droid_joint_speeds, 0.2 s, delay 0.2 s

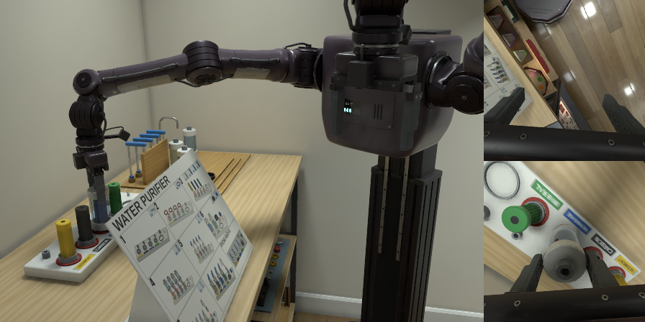R joints 99 16 124 35 75 34 -133, 602 -483 917, 0 0 -100, 17 98 0, 60. L joints 158 29 -139 99 -78 53 140, 462 222 1178, 0 0 -100, 0 100 0, 110. Torso joints 709. Base. Camera 1057 584 1363, -64 -70 -32, -74 68 -2

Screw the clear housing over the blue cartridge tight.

[-0.01, 0.01, 0.01, -0.02, 0.01, 0.01, 0.00, 0.45, 0.00, 0.00, 0.00, 0.00, 0.00, 0.00, 0.00, 0.00, 0.000, 0.000, 0.000, 0.00]
